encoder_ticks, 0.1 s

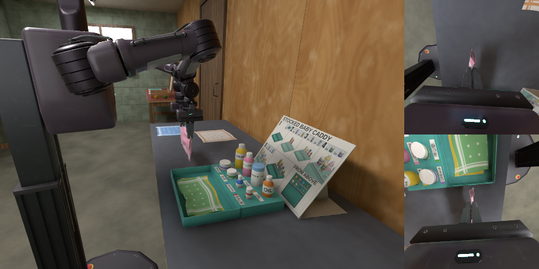R joints 106 4 -110 91 -71 15 98, 442 42 191, 0 0 -100, -98 19 0, 2. L joints 110 48 -117 105 -74 9 45, 476 236 191, 1 0 -100, 98 -18 1, 2. Torso joints 764. Base. Camera 104 -773 493, 42 85 -32, 90 -44 1
3250,2090,799,3089,1244,2215,3167,2,3294,2593,713,3239,1204,2148,2555,2,764,0,0,2048

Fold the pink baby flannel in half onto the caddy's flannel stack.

3250,2088,799,3086,1244,2216,3166,1,3294,2594,713,3239,1205,2147,2554,1,764,0,0,2048
